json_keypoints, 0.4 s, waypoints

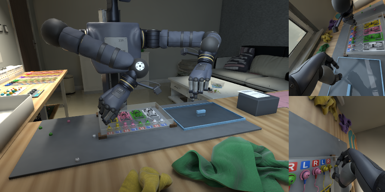R 527 -106 46, -30 -34 -89, 75 -66 0, 0, tips 18 35 106, 19 55 108, 6 45 63, -10 43 57, -22 42 52. L 529 238 103, 0 0 -100, -64 77 0, 7, tips 15 -31 125, 16 -63 126, 6 -43 74, -10 -40 66, -21 -39 59. Base. Camera 1110 -147 324, -91 28 -30, 29 96 -2
{"right": {"points": [563.6, -65.5, 152.8, 519.9, -99.8, 45.9, 535.0, -112.9, 45.9], "thumb": [18.1, 35.0, 106.2], "index": [19.1, 54.7, 108.1], "middle": [6.5, 44.8, 63.4], "ring": [-10.2, 42.9, 56.6], "little": [-22.2, 41.8, 51.9]}, "left": {"points": [529.1, 238.5, 222.9, 520.0, 248.3, 102.9, 537.3, 227.6, 102.9], "thumb": [15.0, -31.1, 124.6], "index": [15.7, -63.1, 125.6], "middle": [6.2, -43.3, 74.0], "ring": [-9.8, -40.4, 66.0], "little": [-21.4, -39.0, 59.3]}, "base": [0.0, 0.0, 0.000]}

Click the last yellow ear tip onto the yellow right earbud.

{"right": {"points": [564.4, -67.8, 143.9, 517.9, -101.4, 38.0, 532.2, -115.4, 38.1], "thumb": [18.8, 38.4, 105.0], "index": [19.7, 50.7, 105.9], "middle": [6.5, 44.8, 63.5], "ring": [-10.1, 43.2, 55.8], "little": [-21.3, 41.0, 51.9]}, "left": {"points": [529.0, 238.1, 223.2, 519.9, 247.9, 103.2, 537.2, 227.2, 103.2], "thumb": [14.4, -30.6, 124.6], "index": [15.6, -62.3, 125.6], "middle": [6.6, -42.8, 73.3], "ring": [-9.8, -40.5, 66.2], "little": [-20.8, -39.0, 58.6]}, "base": [0.1, 0.0, 0.000]}
